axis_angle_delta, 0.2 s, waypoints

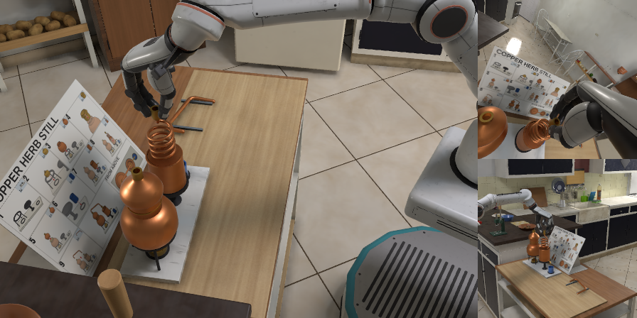R 687 443 1092, 1 -2 -100, 100 4 1, 11, tips 21 49 176, 33 82 177, 8 80 178, -15 61 79, -31 59 72. Camera 59 1012 1788, 41 -56 -72, -82 -56 -3

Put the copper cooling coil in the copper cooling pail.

position: 0.0 -0.1 -1.0; gripper: 0.0; thumb: 0.0 1.1 -0.3; index: -0.1 -0.5 -0.1; middle: 0.0 -0.6 -0.3; ring: 0.0 0.0 0.0; little: 0.1 0.0 0.0
